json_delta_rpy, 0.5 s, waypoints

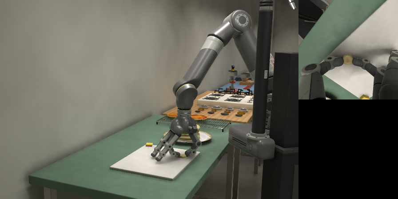R 103 412 19, 0 2 -100, -4 100 2, 22, tips 0 -24 158, 30 121 160, 0 21 161, -30 119 162. Base. Camera -1219 970 510, 94 -29 -17, -29 -96 1

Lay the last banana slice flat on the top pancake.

{"arm": {"position": {"x": 0.0, "y": 0.2, "z": 2.3}, "rotation": {"roll": 0.1, "pitch": -0.1, "yaw": 0.0}, "grip": 0.12, "thumb": {"thumb_x": 0.0, "thumb_y": 1.9, "thumb_z": -0.4}, "index": {"index_x": 0.0, "index_y": -2.5, "index_z": 1.4}, "middle": {"middle_x": 0.0, "middle_y": -2.2, "middle_z": -0.9}, "ring": {"ring_x": 0.0, "ring_y": 0.1, "ring_z": -0.2}}}
